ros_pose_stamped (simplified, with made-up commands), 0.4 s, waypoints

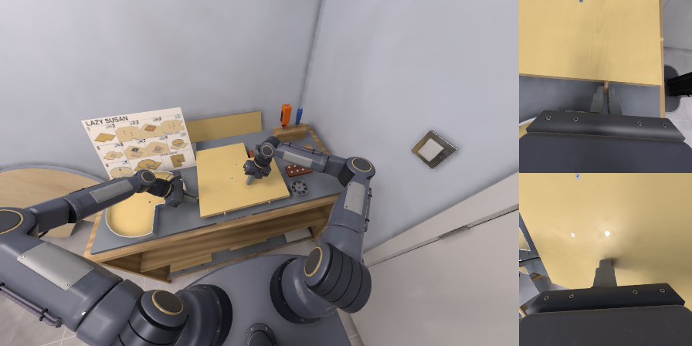R 510 -83 73, 0 43 -90, 1 -90 -43, 0. L 493 175 53, 2 -57 -82, -100 -3 0, 7. Base. Head -14 52. Camera 43 -18 739, 60 -15 -79, -24 -97 0
right_pose: {position: {x: 0.5100, y: -0.0830, z: 0.0728}, orientation: {x: -0.975, y: -0.004, z: 0.001, w: 0.220}}
right_gripper: {position: 0.0000}
left_pose: {position: {x: 0.4934, y: 0.1750, z: 0.0527}, orientation: {x: 0.686, y: -0.664, z: 0.215, w: 0.209}}
left_gripper: {position: 0.0071}
base: {forward: 0.0000, left: 0.0000, turn_left: 0.000}
head: {pan: -0.243, tilt: 0.906}

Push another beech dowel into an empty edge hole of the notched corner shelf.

right_pose: {position: {x: 0.5096, y: -0.0822, z: 0.0565}, orientation: {x: -0.976, y: -0.005, z: 0.002, w: 0.217}}
right_gripper: {position: 0.0003}
left_pose: {position: {x: 0.4941, y: 0.1746, z: 0.0521}, orientation: {x: 0.685, y: -0.663, z: 0.216, w: 0.210}}
left_gripper: {position: 0.0203}
